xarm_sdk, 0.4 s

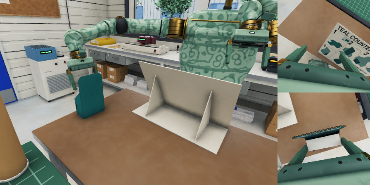R 434 -599 154, 16 31 -94, 89 -45 0, 110. L 351 51 305, 53 -1 -85, -2 -100 1, 110. Base. Camera 1000 -185 429, -87 -24 -43, -28 96 3
right.set_servo_cartesian([434.5, -599.0, 153.5, 179.9, -20.5, 63.0])
right.set_gripper_position(850)
left.set_servo_cartesian([351.2, 50.7, 305.4, 179.6, -32.1, -0.7])
left.set_gripper_position(850)
base.move(0.0, 0.0, 0.0)

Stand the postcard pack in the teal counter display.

right.set_servo_cartesian([401.4, -603.1, 224.7, 179.9, -20.5, 63.0])
left.set_servo_cartesian([351.0, 50.9, 305.6, 179.5, -32.1, -0.7])
base.move(0.1, 0.1, 0.0)
